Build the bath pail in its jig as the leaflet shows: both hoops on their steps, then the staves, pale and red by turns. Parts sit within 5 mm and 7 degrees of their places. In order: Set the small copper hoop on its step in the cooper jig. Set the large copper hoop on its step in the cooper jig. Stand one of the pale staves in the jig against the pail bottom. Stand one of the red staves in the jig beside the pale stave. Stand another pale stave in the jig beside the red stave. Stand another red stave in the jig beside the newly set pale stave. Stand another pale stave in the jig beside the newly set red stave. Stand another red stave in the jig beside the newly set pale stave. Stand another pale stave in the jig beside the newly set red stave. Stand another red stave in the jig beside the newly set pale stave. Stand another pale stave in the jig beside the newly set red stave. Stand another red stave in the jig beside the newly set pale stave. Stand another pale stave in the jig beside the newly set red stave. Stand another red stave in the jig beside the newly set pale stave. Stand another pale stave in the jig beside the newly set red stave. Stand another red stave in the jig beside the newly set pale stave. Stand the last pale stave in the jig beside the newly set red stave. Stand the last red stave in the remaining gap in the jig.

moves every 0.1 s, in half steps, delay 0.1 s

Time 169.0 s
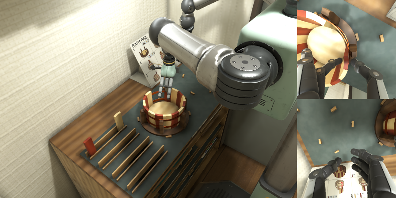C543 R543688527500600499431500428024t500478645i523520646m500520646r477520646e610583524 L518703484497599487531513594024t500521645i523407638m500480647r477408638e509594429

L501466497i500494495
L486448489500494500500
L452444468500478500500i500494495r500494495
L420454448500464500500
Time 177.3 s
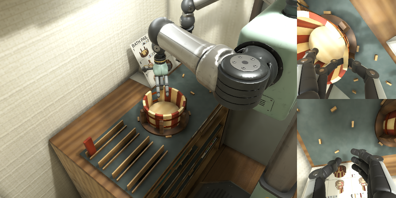C543 R543688527500600499431500428024t500478645i523520646m500520646r477520646e610583524 L508702486501599486492514599006t500512644i523423645m500488646r477422645e509595429

L502508495
Lt500501500
Lt500501500m500500499
Lt500503500m500497500
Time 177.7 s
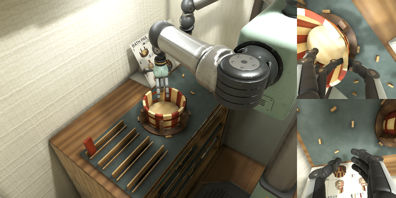C543 R543688527500600499431500428024t500478645i523520646m500520646r477520646e610583524 L508704486501599486492514599010t500513645i523423645m500486646r477422645e509597429

Lt500509500i500492496m500493500r500492496
Lt500509500i500484491m500492501r500486492
L500494496i500481488m500495500r500486492
L501476497i500485490m500498500r500487492
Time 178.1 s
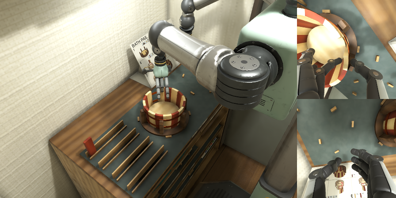C543 R543688527500600499431500428024t500478645i523520646m500520646r477520646e610583524 L508703486501599486492514599025t500521645i523409638m500479646r477411639e509596429

L498454496i500490492r500490494
L474442475500494500500i500494495r500492494
L444442447500488500500i500496497r500494495
L423462427502484499500
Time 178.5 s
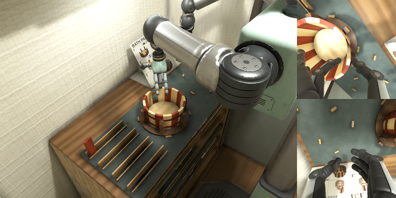C543 R544688527500600499431499428024t500478645i523520646m500520646r477520646e610583524 L503692481501599486488514598026t500523645i523398630m500479646r477400632e500588423

L412484414502480499500i500499499
L411496413499476498500
L408498412500474500500r500499499
L411500413500474500500i500497497
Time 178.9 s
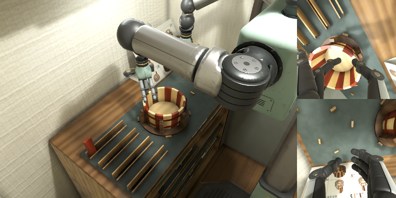C543 R543688527500600499431500428024t500478645i523520646m500520646r477520646e610583524 L482691463504599488471513595026t500523645i523401632m500479646r477398630e482585405

L413498412500474500500
L410498411500472500500i500496496
L411498413500472500500i500496496
L408500410500472500500
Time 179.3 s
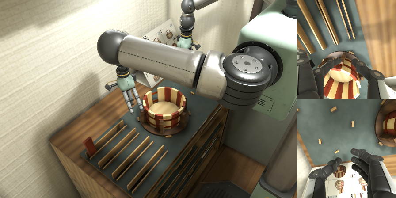C543 R543688527500600499431500428024t500478645i523520646m500520646r477520646e610583524 L462691445506599489452512587026t500523645i523400632m500479646r477397629e471584387

L412498414500474500500e477498440
L412498414501474502500e481496445
L411498413501474502500
L413500412500476500500
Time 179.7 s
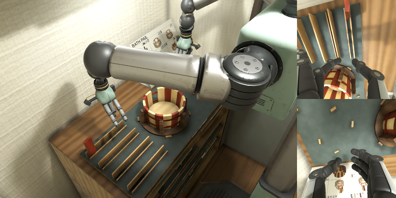C543 R543687527500600500431500428024t500478645i523520646m500520646r477520646e610582524 L442691426508599492436512576026t500523645i523400632m500479646r477397629e466584373

L412500414500478500500
L419502424501482502500
L432510431499484503500
L453516452498490501500
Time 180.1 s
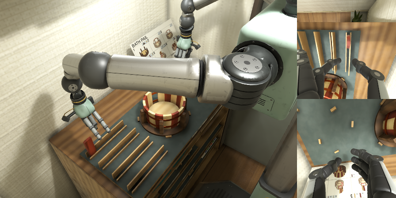C543 R543688526500600500431500428024t500478645i523520646m500520646r477520646e610583524 L423692409509599493425511565026t500523645i523400632m500479646r477397629e465587366

L476516474500496500500e500532513
L492510488
hold
hold
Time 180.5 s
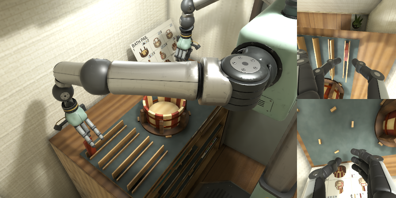C543 R543688527500600500431500428024t500478645i523520646m500520646r477520646e610583524 L420695406510599493424512564026t500523645i523400632m500479646r477397629e465590366

hold
hold
hold
L504500500
L505498502
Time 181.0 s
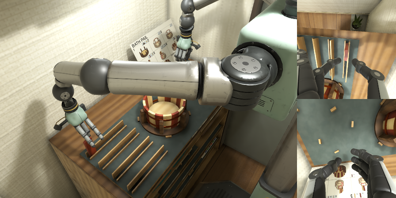C543 R543688527500600500431500428024t500478645i523520646m500520646r477520646e610583524 L420695406509599493424512564026t500523645i523400632m500479646r477397629e465590366

L505498502
hold
hold
L507514496
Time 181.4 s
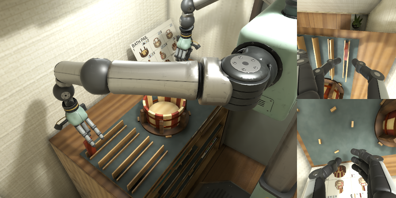C543 R543688526500600500431500428024t500478645i523520646m500520646r477520646e610583524 L420695407509599493424512564026t500523645i523400632m500479646r477397629e465591367

L510530497t500498500i500497497m500501500
L509540495t500495500m500504500
L507538496
L507530496t500495500i500497497m500504500
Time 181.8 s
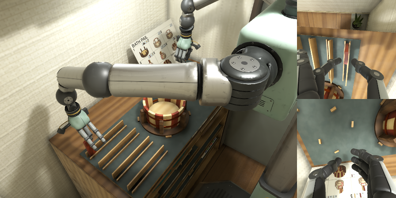C543 R543688527500600500431500428024t500478645i523520646m500520646r477520646e610583524 L421703406510599493424512564020t500520645i523401632m500482646r477397629e465595368

L505518497t500495500m500504500
L505508497t500495500m500504500
Lt500495500m500504500
Lt500495500m500504500
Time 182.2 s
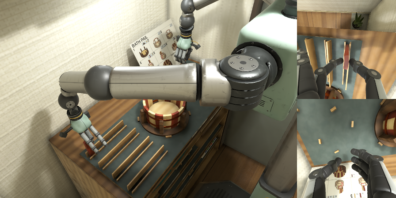C543 R543688526500600500431500428024t500478645i523520646m500520646r477520646e610583524 L421706406510599493424512564011t500514645i523401633m500486646r477397629e466597368

Lt500495500m500504500
Lt500499499m500503499
L504496498t500495497i500498498m500510495r500503503
L502486499t500490495i500501501m500517492r500506505
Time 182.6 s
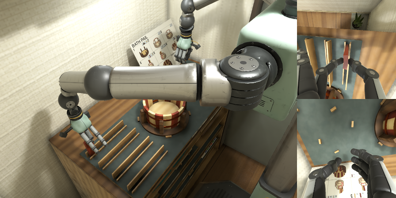C543 R543688527500600500431500428024t500478645i523520646m500520646r477520646e610583524 L421706406510599493424512564008t500513645i523402633m500488646r477398629e466597368

L502470499t500488495i500505504m500518492r500506505
L501448502t500488495i500506504r500506505
L502432504i500506504r500506505
L508410512500502500500i500506504r500507505
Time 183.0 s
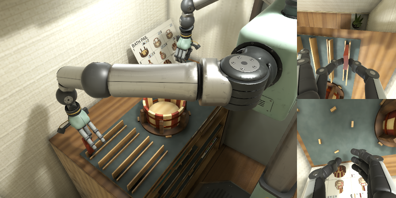C543 R543688526500600500431500428024t500478645i523520646m500520646r477520646e610583524 L421696407509599494424511564006t500512644i523408638m500488646r477405635e465591366

L520400526500506500500i500507504r500507505
L540406549500508500500
L563424567498510501500i500506503r500505503
L576446580498510501500i500506503r500503502
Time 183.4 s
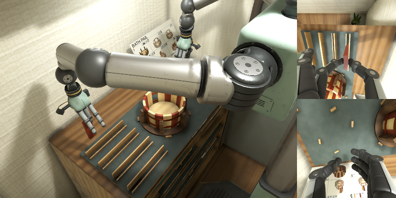C543 R543688526500600500431500428024t500478645i523520646m500520646r477520646e610583524 L429677416508599493428511568006t500512644i523415642m500488646r477412640e465580365

L583462588499512498500e515466557
L586478586499512498500i500505502r500502501e519468564
L587484588500514500500
L585492585500514500500
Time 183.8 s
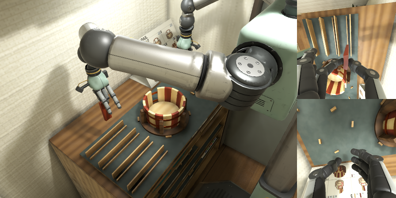C543 R543688527500600499431500428024t500478645i523520646m500520646r477520646e610583524 L447671436507599492434511575006t500512644i523422645m500488646r477415642e469573377

L588496586501514497500r500502501
L589498587501514497500e536492585
L587498588502512499500e543486586
L586496586500512500500
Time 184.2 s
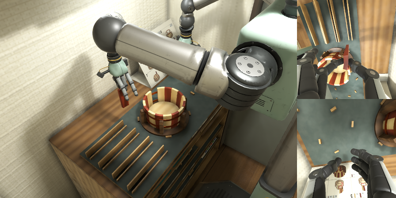C543 R543688527500600500431500428024t500478645i523520646m500520646r477520646e610583524 L466670455507599491442512581006t500512644i523422645m500488646r477416643e476571393

L589498587500512500500
L586498586502512499500
L585498585502512499500
L576500576500510500500
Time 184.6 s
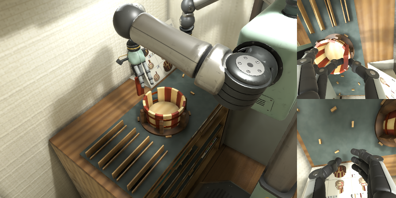C543 R543688527500600499431500428024t500478645i523520646m500520646r477520646e610583524 L485670475507599490450512586006t500512644i523422645m500488646r477417643e488573411

L566502565501506502500
L550504546503504501500
L528504524
L511502508
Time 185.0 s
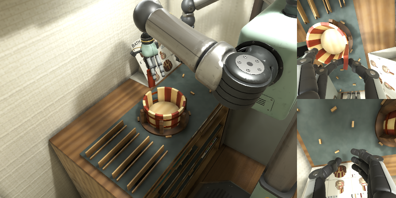C543 R544688527500600499431500428024t500478645i523520646m500520646r477520646e610583524 L497671486506599490453512588006t500512644i523422645m500488646r477417643e499576421

hold
hold
hold
hold
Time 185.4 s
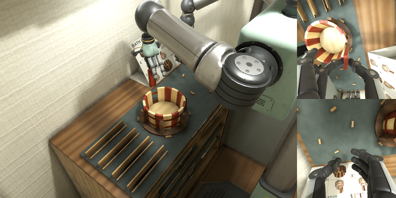C543 R543688527500600500431500428024t500478645i523520646m500520646r477520646e610583524 L497672487506599490453511588006t500512644i523422645m500488646r477417643e500577422

hold
L501500493
L500500491
L498498492
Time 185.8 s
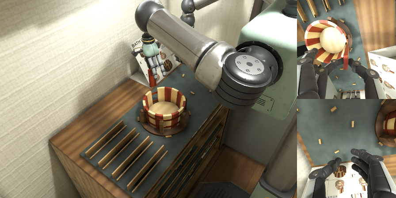C543 R544688527500600499431500428024t500478645i523520646m500520646r477520646e610583524 L497672486506599490453511588006t500512644i523422645m500488646r477417643e499577421

hold
hold
hold
L500508496496504500500
L500518496495506498500
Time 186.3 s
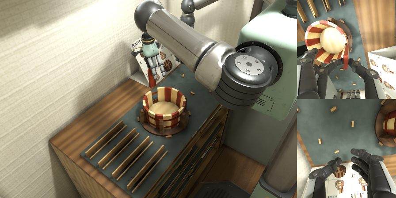C543 R543688527500600499431500428024t500478645i523520646m500520646r477520646e610583524 L497672486506599490453512588006t500512644i523422645m500488646r477417643e501577423

L503522496497504499500
L501520493
L503520487
L507518483
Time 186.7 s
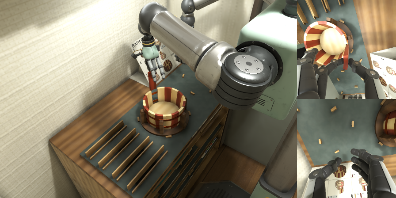C543 R544688527500600499431500428024t500478645i523520646m500520646r477520646e610583524 L497677486506599487456514589006t500512644i523422645m500488646r477417643e501580424

L507516483
L506520486
L505542488
L504564491
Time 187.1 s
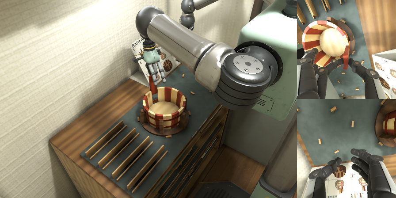C543 R543688527500600500431500428024t500478645i523520646m500520646r477520646e610583524 L498682484506599487456514589006t500512644i523422645m500488646r477417643e499584423

L503566492
L504558494
L502538495
L502524495
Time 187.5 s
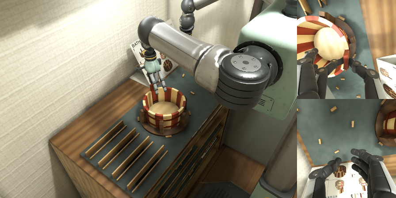C543 R543688527500600499431500428024t500478645i523520646m500520646r477520646e610583524 L499696483506599487456514589006t500512644i523422645m500488646r477417643e501592424

L502520495
L502524495t500492496m500513494r500501500
L502522495t500497499m500505499
L502516495t500501500m500499500r500499500
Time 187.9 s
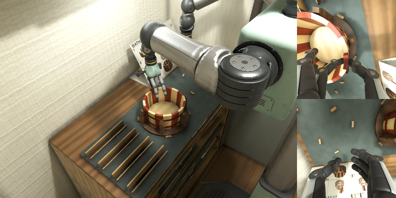C543 R543688527500600500431500428024t500478645i523520646m500520646r477520646e610583524 L499701483506599487456514589006t500512644i523422645m500488646r477418643e502596425

L502508495r500499500
Lt500501500
Lt500501500m500500499
L500498496t500503500m500497500
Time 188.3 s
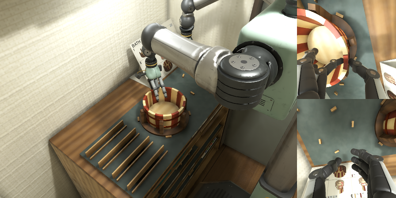C543 R543688527500600499431500428024t500478645i523520646m500520646r477520646e610583524 L499703483506599487456514589010t500513645i523422645m500486646r477417643e503597425

Lt500509500i500492496m500492500r500494496
Li500486493r500487491
Li500486492m500496500r500486490
L500492496i500487491r500489492
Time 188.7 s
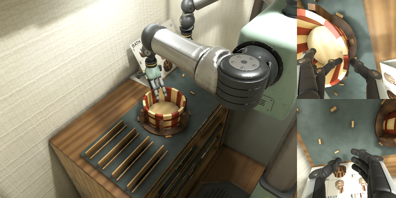C543 R543688527500600499431500428024t500478645i523520646m500520646r477520646e610583524 L499703483506599487456514589023t500520645i523412640m500480646r477409638e503597425

L500472496i500488491r500492493
L500444496r500495495
L506414490503500501500r500496497
L517394476505500502500i500498498
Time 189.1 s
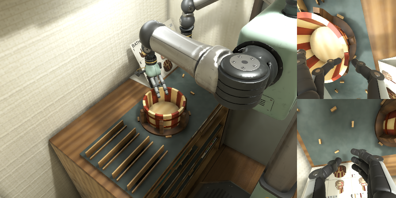C543 R543688527500600499431500428024t500478645i523520646m500520646r477520646e610583524 L499695483506599488456513589025t500522645i523399631m500479646r477400630e498588422

L533402450506500504500
L545418430509500504500i500499499
L554428417509500504500e446444429
L560434411508500503500e466430437
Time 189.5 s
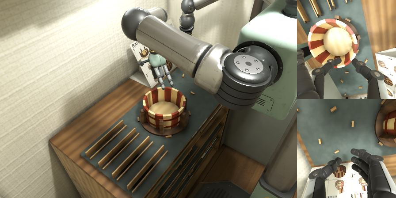C543 R543688527500600499431500428024t500478645i523520646m500520646r477520646e610583524 L506675472502600494455506589026t500523645i523398629m500479646r477397629e485574407

L561440413507500501500e479432446
L553450424505500502500
L540462442
L526476462
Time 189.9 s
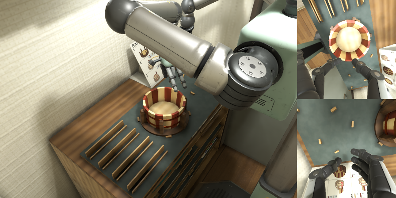C543 R544688527500600499431500428024t500478645i523520646m500520646r477520646e610583524 L518663455499600500455499590026t500523645i523398629m500479646r477397629e481562396

L512488480
hold
hold
hold
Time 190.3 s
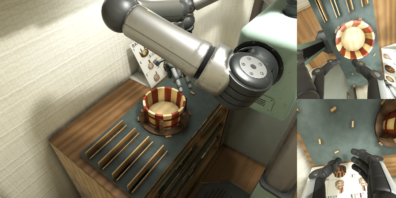C543 R543688527500600499431500428024t500478645i523520646m500520646r477520646e610583524 L520660451500600500455500589026t500523645i523398629m500479646r477397629e480561395

hold
hold
hold
hold
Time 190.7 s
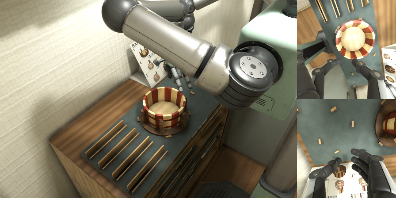C543 R543688527500600499431500428024t500478645i523520646m500520646r477520646e610583524 L520660451500600499455500589026t500523645i523398629m500479646r477397629e480561395

hold
hold
L501498497
hold
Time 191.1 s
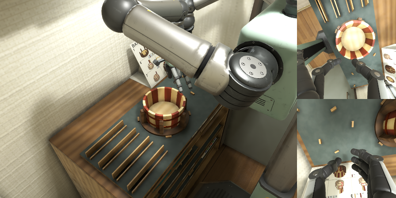C543 R543688527500600499431500428024t500478645i523520646m500520646r477520646e610583524 L520661451500600499455500589026t500523645i523398629m500479646r477397629e480561395

done
